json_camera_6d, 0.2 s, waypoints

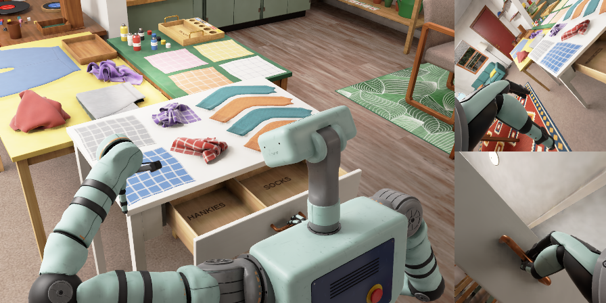R 213 242 1649, -51 -12 85, -18 -95 -24, 0, tips 13 32 103, 18 42 105, 3 42 104. L -259 108 1149, -2 84 55, 55 47 -69, 81, tips 13 10 103, 18 -89 104, 3 -89 105. Base. Camera 1853, 2 -84 -55
{"right": {"position": [0.213, 0.242, 1.649], "rotation": [-0.843, 0.281, -0.460, -0.184, -0.952, -0.244], "gripper": 0.000, "thumb": [0.013, 0.032, 0.103], "index": [0.018, 0.042, 0.105], "middle": [0.003, 0.042, 0.104]}, "left": {"position": [-0.259, 0.108, 1.149], "rotation": [0.837, -0.289, 0.465, 0.547, 0.466, -0.695], "gripper": 0.081, "thumb": [0.013, 0.010, 0.103], "index": [0.018, -0.089, 0.104], "middle": [0.003, -0.089, 0.105]}, "base": [0.000, 0.000, 0.000]}

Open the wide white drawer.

{"right": {"position": [0.215, 0.243, 1.645], "rotation": [-0.842, 0.282, -0.459, -0.185, -0.952, -0.246], "gripper": 0.000, "thumb": [0.017, 0.059, 0.089], "index": [0.016, 0.021, 0.094], "middle": [0.004, 0.036, 0.100]}, "left": {"position": [-0.259, 0.108, 1.148], "rotation": [0.837, -0.290, 0.465, 0.547, 0.467, -0.694], "gripper": 0.081, "thumb": [0.013, 0.010, 0.103], "index": [0.018, -0.089, 0.104], "middle": [0.003, -0.089, 0.105]}, "base": [0.000, 0.000, 0.000]}
